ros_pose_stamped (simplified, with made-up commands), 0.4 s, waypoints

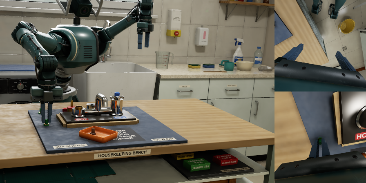R 274 -718 40, 0 0 -100, 77 63 0, 11. L 417 -9 277, 0 0 -100, 0 100 0, 110. Base. Camera 1015 -1974 458, -29 93 -20, 95 31 6
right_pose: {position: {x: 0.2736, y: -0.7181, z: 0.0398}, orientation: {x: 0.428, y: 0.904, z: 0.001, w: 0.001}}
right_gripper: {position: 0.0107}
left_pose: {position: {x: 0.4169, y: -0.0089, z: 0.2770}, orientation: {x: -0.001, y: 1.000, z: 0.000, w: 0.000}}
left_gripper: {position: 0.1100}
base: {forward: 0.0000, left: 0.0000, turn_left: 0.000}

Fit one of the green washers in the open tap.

right_pose: {position: {x: 0.2920, y: -0.6891, z: 0.1063}, orientation: {x: 0.428, y: 0.904, z: 0.000, w: 0.001}}
right_gripper: {position: 0.0000}
left_pose: {position: {x: 0.4168, y: -0.0086, z: 0.2771}, orientation: {x: -0.001, y: 1.000, z: 0.000, w: 0.000}}
base: {forward: -0.0001, left: 0.0002, turn_left: 0.000}
